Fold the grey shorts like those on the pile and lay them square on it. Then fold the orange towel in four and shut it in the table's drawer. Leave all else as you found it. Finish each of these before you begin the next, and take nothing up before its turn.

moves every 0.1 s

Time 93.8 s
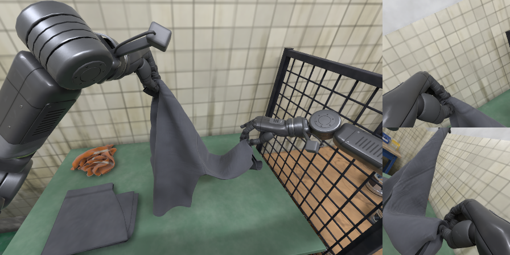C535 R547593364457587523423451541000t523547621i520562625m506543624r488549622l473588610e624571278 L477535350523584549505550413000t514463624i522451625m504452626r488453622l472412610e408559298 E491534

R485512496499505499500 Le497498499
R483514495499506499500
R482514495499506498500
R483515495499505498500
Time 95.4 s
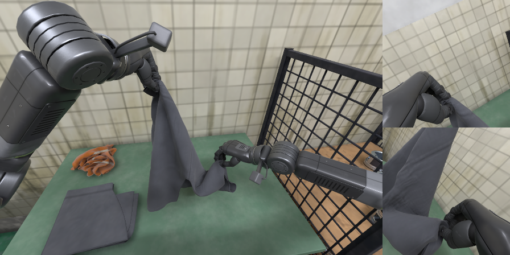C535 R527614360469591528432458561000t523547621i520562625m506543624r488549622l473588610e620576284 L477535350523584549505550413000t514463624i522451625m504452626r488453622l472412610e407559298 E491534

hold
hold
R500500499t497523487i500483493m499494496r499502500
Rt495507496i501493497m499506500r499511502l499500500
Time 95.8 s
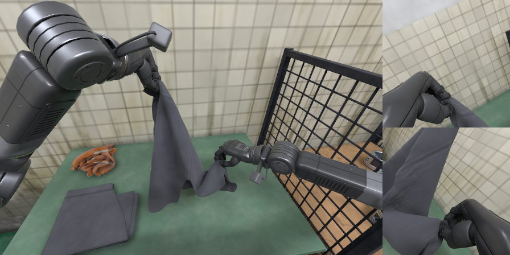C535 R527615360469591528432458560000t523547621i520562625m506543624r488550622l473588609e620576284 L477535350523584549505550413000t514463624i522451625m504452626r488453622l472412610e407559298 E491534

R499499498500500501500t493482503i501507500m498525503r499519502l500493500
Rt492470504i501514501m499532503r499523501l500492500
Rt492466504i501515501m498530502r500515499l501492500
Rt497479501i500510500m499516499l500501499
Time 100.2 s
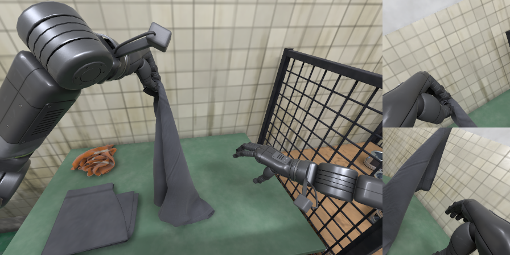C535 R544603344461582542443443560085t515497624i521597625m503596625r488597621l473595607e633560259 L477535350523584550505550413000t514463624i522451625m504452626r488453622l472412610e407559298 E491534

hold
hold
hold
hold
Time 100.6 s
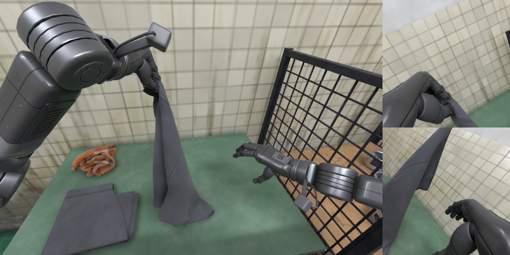C535 R544603344461582542443443559085t515497624i521597625m503596625r488597621l473595607e633560259 L477535350523584550505550413000t514463624i522451625m504452626r488453622l472412610e407559298 E491534

hold
hold
hold
hold
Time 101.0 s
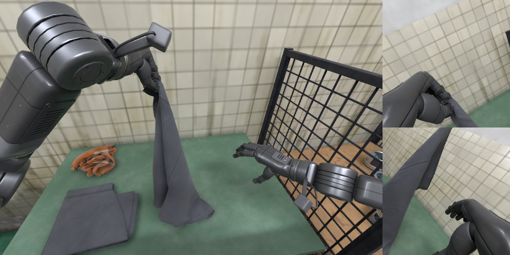C535 R544603344461582542443443559085t515497624i521597625m503596625r488597621l473595607e633560259 L477535350523584549505550413000t514463624i522451625m504452626r488453622l472412610e407559298 E491534

hold
hold
hold
hold
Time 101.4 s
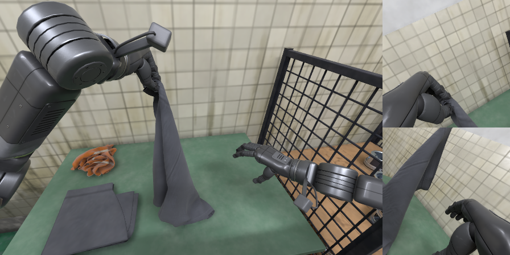C535 R544603344461582542443443559085t515497624i521597625m503596625r488597621l473595607e633560259 L477535350523584549505550413000t514463624i522451625m504452626r488453622l472412610e407559298 E491534

hold
hold
hold
hold
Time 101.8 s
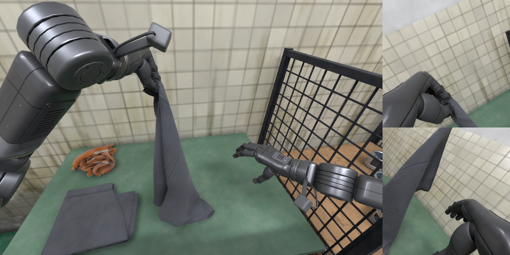C535 R544603344461582542443443559085t515497624i521597625m503596625r488597621l473595607e633560259 L477535350523584549505550413000t514463624i522451625m504452626r488453622l472412610e407559298 E491534

hold
hold
hold
hold
R499498499499500502500 L498498498500502500500
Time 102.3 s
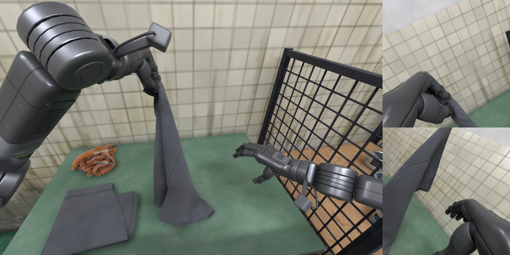C535 R544603344461582542444443560085t515497624i521597625m503596625r488597621l473595607e633560259 L477535350523584549505550413000t514463624i522451625m504452626r488453622l472412610e407559298 E491534

R499497499497500504500 L498497498500505500500
R499497500494501506500 L496496499500509500500
R498496501492501507500 L496496499500511500500
R498497501491501507500 L495496499500512500500
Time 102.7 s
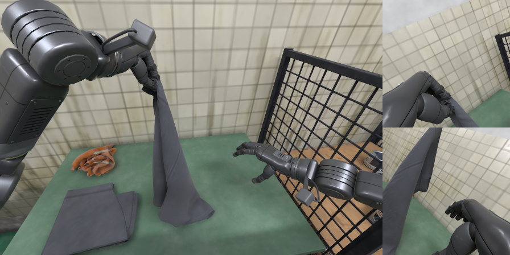C535 R544602345454582535449444565085t515497624i521597625m503596625r488597621l473595607e633560259 L476534350529584546494550413000t514463624i522451625m504452626r488453622l472412610e405561297 E491534

R498496501491500508500 L495495498500512499500
R499497501491500508500 L496495498500512499500
R499496501491501508500 L496495499500512500500
R498496500491501508500 L496494499500513500500
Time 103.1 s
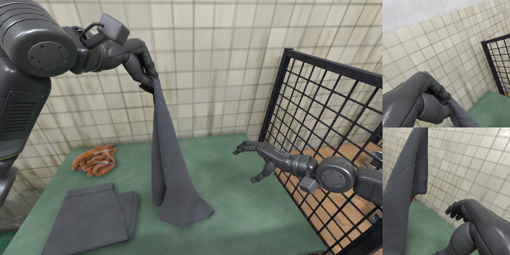C535 R543601345447580526455447572085t515497624i521597625m503596625r488597621l473595607e632560260 L476533350536584541481550415000t514463624i522451625m504452626r488453622l472412610e402563295 E491534

R498496500491501508500 L496495498500513500500
R498496501491501509500 L495495498501513499500
R498496501491501509500 L495495499500512499500
R498497501491501508500 L496495499500512500500
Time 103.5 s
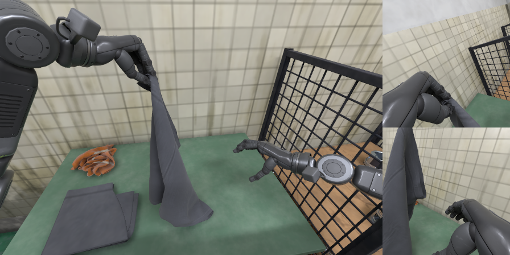C535 R543600346436575516463452580085t515497624i521597625m503596625r488597621l473595607e632561261 L474531350544584533465550421000t514463624i522451625m504452626r488453622l472412610e400565294 E491534

R498497500491501508500 L496495499500512500500
R499497500491501508500 L496495499500513500500
R499496500491501508500 L496495499500513499500
R498497500491501508500 L496495498500512499500
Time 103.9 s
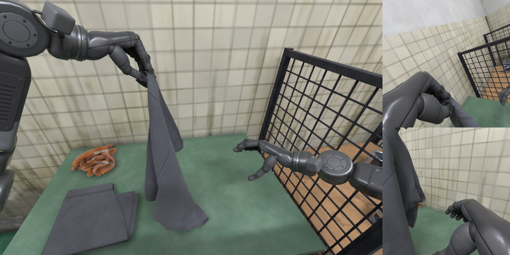C535 R542599346428569507469459586085t515497624i521597625m503596625r488597621l473595607e632563262 L474530350549584525451550428000t514463624i522451625m504452626r488453622l472412610e401565294 E491534

R498497501491501508500 L496496498500512500500
R498497500491501508500 L496495499500512500500
R498497500491501508500 L497495499500512500500
R499497500491501508500 L497495499500512500500
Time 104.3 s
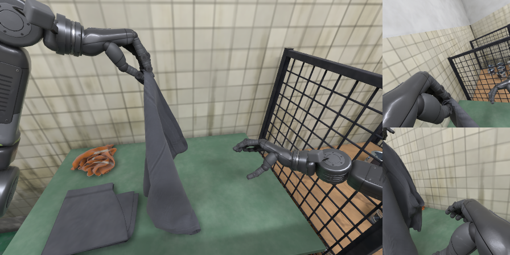C535 R541598346421561500475467591085t515497624i521597625m503596625r488597621l473595607e631564263 L473528350552584516440550438000t514463624i522451625m504452626r488453622l472412610e402565295 E491534

R498497500491501508500 L496495498500513500500
R498497501491501509500 L496495499500513500500
R498497501491501509500 L496495499500513500500
R498497500491501508500 L496495499500512500500
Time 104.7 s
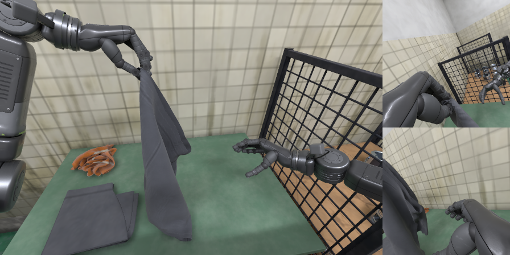C535 R541597347414550494480477595085t515497624i521597625m503596625r488597621l473595607e631566264 L472527349554584506429549450000t514463624i522451625m504452626r488453622l472412610e405563297 E491534

R498497500491501508500 L497495499500512500500
R498498500491501508500 L497495499500512500500
R498498500492501508500e498511501 L497496499500512500500
R498497500492501508500 L497496498500512500500
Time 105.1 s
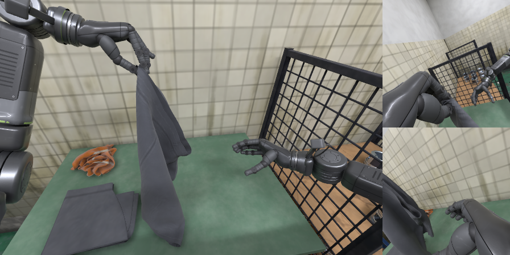C535 R540596347409541490483485597085t515497624i521597625m503596625r488597621l473595607e630569264 L471526349554584498423549461000t514463624i522451625m504452626r488453622l472412610e409559299 E491534

R498498500491501508500 L496495498500513500500
R498497500491501508500e498510500 L496494499500513500500
R498498499491501508500 L497495499500512500500
R498498499493501506500e498511499 L498496499500509500500
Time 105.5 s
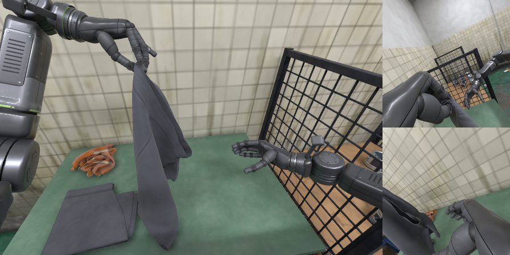C535 R539595347405527487485497599085t515497624i521597625m503596625r488597621l473595607e630573264 L470525349553584488416549476000t514463624i522451625m504452626r488453622l472412610e414554301 E491534

R499497499495500504500 L498497498500506500500
L498498498500504500500
R499498499 L498498498
hold
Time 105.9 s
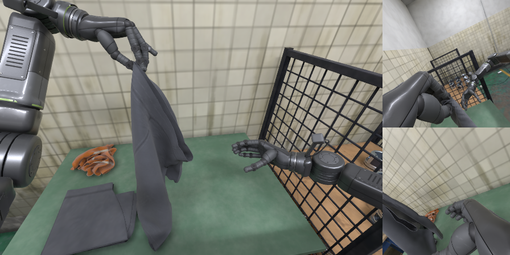C535 R539594347404524486485500599085t515497624i521597625m503596625r488597621l473595607e629574264 L470524349553584485415550480000t514463624i522451625m504452626r488453622l472412610e416551302 E491534

hold
hold
hold
hold
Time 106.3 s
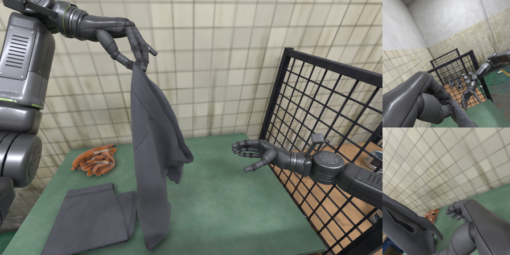C535 R539594347404524486485500599085t515497624i521597625m503596625r488597621l473595607e629574264 L470524349552584485415549480000t514463624i522451625m504452626r488453622l472412610e416551302 E491534

hold
hold
hold
L498498498
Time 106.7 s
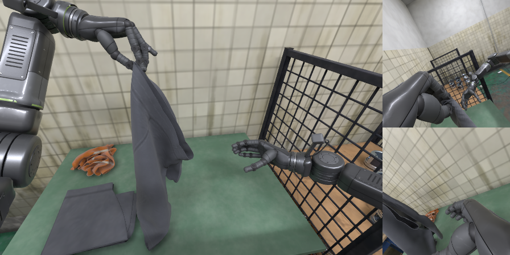C535 R539594347404524486485500599085t515497624i521597625m503596625r488597621l473595607e629574264 L470524349552584485415549480000t514463624i522451625m504452626r488453622l472412610e416551302 E491534

hold
hold
hold
hold
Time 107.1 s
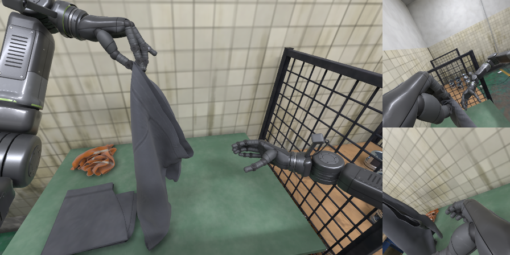C535 R539594347404524486485500599085t515497624i521597625m503596625r488597621l473595607e629574264 L470524349552584485415549480000t514463624i522451625m504452626r488453622l472412610e416551302 E491534

hold
hold
hold
hold
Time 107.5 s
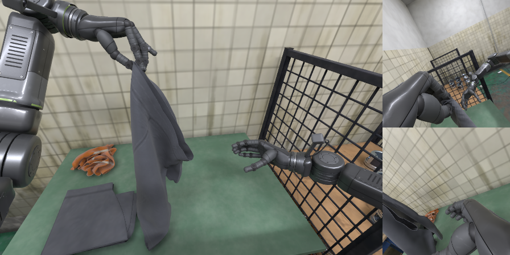C535 R539594347404524486485500599085t515497624i521597625m503596625r488597621l473595607e629574264 L470524349552584485415549480000t514463624i522451625m504452626r488453622l472412610e416551302 E491534

hold
hold
hold
R495499497501502500500t500504500i500498500m501497500r500497500l500497501
R490498496502505500500t500506500i500495500m501495500r500495500l500495502
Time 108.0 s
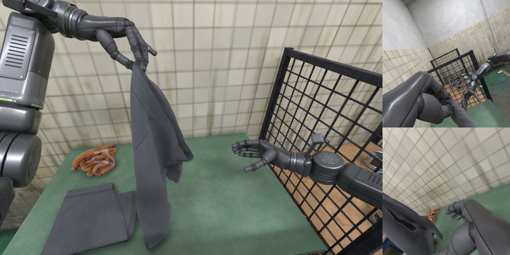C535 R539594347404524487486500599084t515497624i521596625m504596625r488597621l473594607e629574264 L470524349552584485415549480000t514463624i522451625m504452626r488453622l472412610e416551302 E491534

R484497494503508500500t500506500m500495500r500495500l500495502e500503497
R480495494504510499500t500506500i500496500m500495500r500495500e501500498
R478495493504511499500i500495500m500495500r500495500
R478494493504511500500t500501500i500499500m500499500
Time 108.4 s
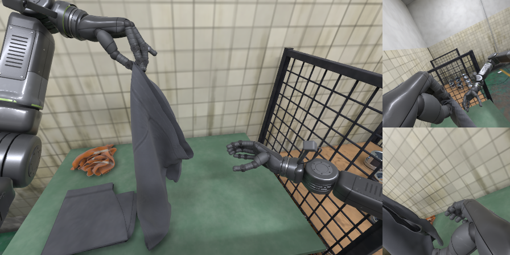C535 R532594346403525500499495600070t515505624i521591625m504589625r488590621l473590609e630573264 L470524349552584485415549480000t514463624i522451625m504452626r488453622l472412610e416551302 E491534

R478494493504511500500t500508500i500496500m500498500
R479495493505512500500t500501500i500499500
R479496493504512499500t500505500i500497500m500498500
R477497492504511499500t500497500i500499500m500499500
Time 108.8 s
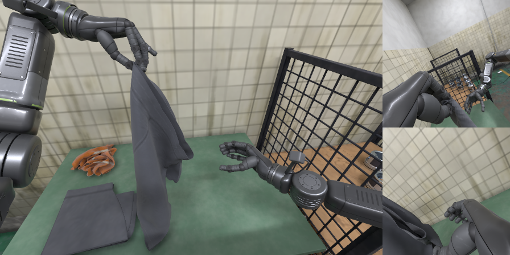C535 R523592344405525518515489598064t515508624i521588625m504588625r488588621l473590609e628570269 L470524349552584485415549480000t514463624i522451625m504452626r488453622l472412610e416551302 E491534

R477496492504511499500t500498500
R477496493504512499500
R477496493504512499500
R478496493504511499500
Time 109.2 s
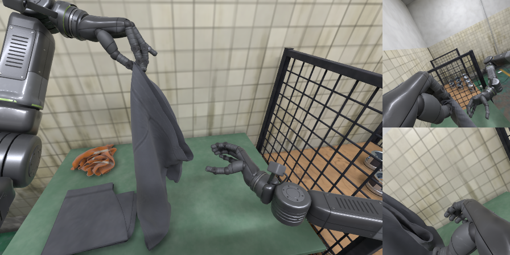C535 R514590343409525534531483594065t515507624i521587625m504587625r488588621l473590609e623577278 L470524349552584485415549480000t514463624i522451625m504452626r488453622l472412610e416551302 E491534

R477496493504511500500
R477496493504512500500
R481496494504510500500
R487497495503507500500
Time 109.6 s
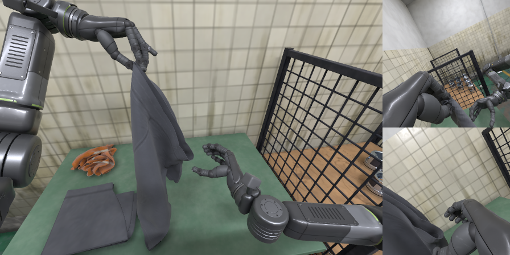C535 R507589341415523547543479588065t515507624i521587625m504587625r488588621l473590609e612589287 L470524349552584485415549480000t514463624i522451625m504452626r488453622l472412610e416551302 E491534

R493498497
hold
hold
hold
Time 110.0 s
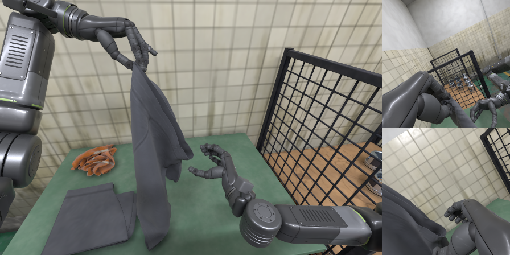C535 R505589340417522551547477585065t515507624i521587625m504587625r488588621l473590609e609591289 L470524349553584485415549480000t514463624i522451625m504452626r488453622l472412610e416551302 E491534

hold
hold
hold
L499499498
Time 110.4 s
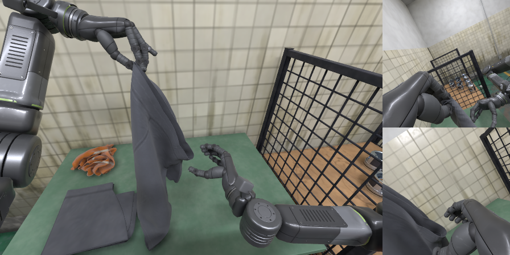C535 R505589340417522551547477585065t515507624i521587625m504587625r488588621l473590609e610591289 L470524349553584485415549480000t514463624i522451625m504452626r488453622l472412610e416551302 E491534

R500498499
hold
hold
hold
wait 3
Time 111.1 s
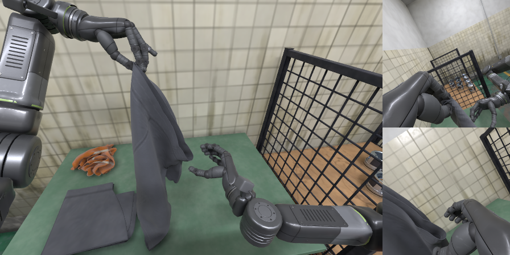C535 R505589340417522551547477585065t515507624i521587625m504587625r488588621l473590609e610591289 L470524349553584485415549480000t514463624i522451625m504452626r488453622l472412610e416551302 E491534

R497500500
R495500502
R491501505
R489501507500500499500
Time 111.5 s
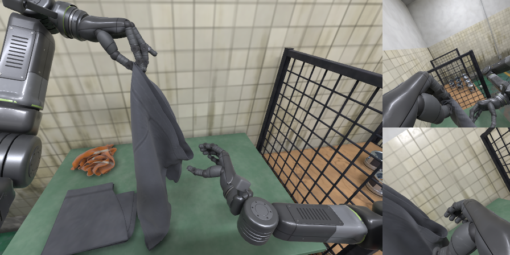C535 R503589342417522551547477585065t515507624i521587625m504587625r488588621l473590609e608592290 L470524349553584485415549480000t514463624i522451625m504452626r488453622l472412610e416551302 E491534

R487502508
R487501507
R487502507
R488502507
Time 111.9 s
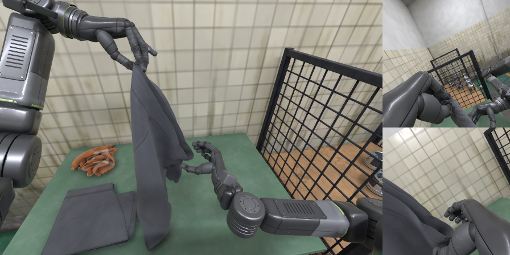C535 R498590345417523551547477585065t515507624i521587625m504587625r488588621l473590609e603594294 L470524349553584485415549480000t514463624i522451625m504452626r488453622l472412610e416551301 E491534

R488502508
R488501507
R490501506
R493500504
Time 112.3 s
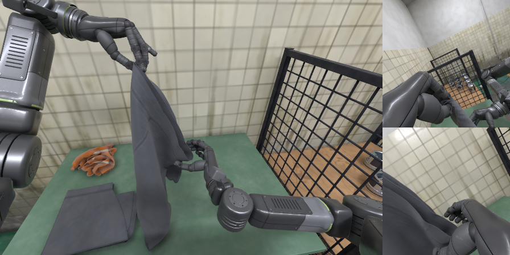C535 R494592348417523551547477585065t515507624i521587625m504587625r488588621l473590609e598596297 L470524349553584485415549480000t514463624i522451625m504452626r488453622l472412610e416551301 E491534

hold
hold
hold
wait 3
R501500499
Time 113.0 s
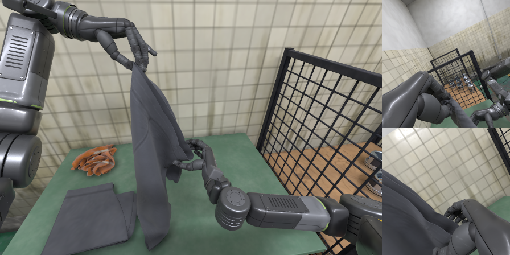C535 R493592349417523551547477585065t515507624i521587625m504587625r488588621l473590609e597596297 L470524349553584485415550480000t514463624i522451625m504452626r488453622l472412610e416551301 E491534

hold
R500499499
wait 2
Rt500503500i500498500m500497500r500497500l500499500
Rt500505500i500495500m500495500r500495500l500496500
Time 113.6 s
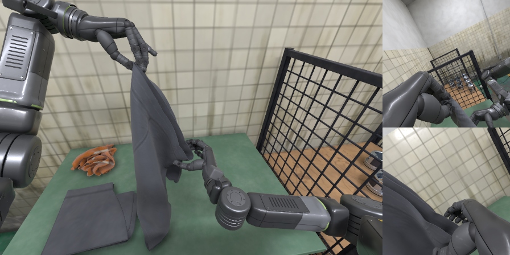C535 R493592350417523551547477585065t515507624i521587625m504587625r488588621l473589609e598596297 L470524349553584485415550480000t514463624i522451625m504452626r488453622l472412610e416551301 E491534

Rt500505500m500495500r500495500
Rt500505500i500495500m500495500r500495500l500496500
Rt500504500i500495500m500495500r500495500l500496500
Rt500504500i500495500m500495500r500495500l500495500
